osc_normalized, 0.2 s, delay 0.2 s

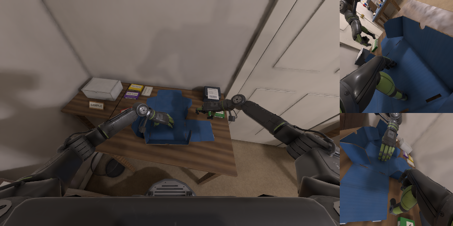R 523 -211 827, 8 20 -98, 34 92 21, 35, tips 15 13 111, 15 82 112, 6 43 74, -10 40 66, -22 39 59. L 482 42 776, 18 -2 -98, 4 100 -1, 94, tips 15 7 124, 21 -101 126, 4 -101 125, -12 -102 122, -28 -101 104. Base. Head 0 52. Camera 94 -1 1412, 61 0 -79, 0 -100 0

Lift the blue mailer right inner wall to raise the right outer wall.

[-0.113, -0.088, -0.162, -0.031, 0.014, -0.002, 0.28, 0.000, 0.000, 0.000, 0.000, 0.000, 0.000, 0.000, 0.000, 0.000, 0.000, 0.000, 0.000, 0.000, 0.000, 0.000, -0.002, -0.001, 0.002, 0.000, 0.000, 0.000, -0.63, 0.000, 0.000, 0.000, 0.000, 0.000, 0.000, 0.000, 0.000, 0.000, 0.000, 0.000, 0.000, 0.000, 0.000, 0.000, 0.000, 0.000, 0.000, 0.000, 0.000]
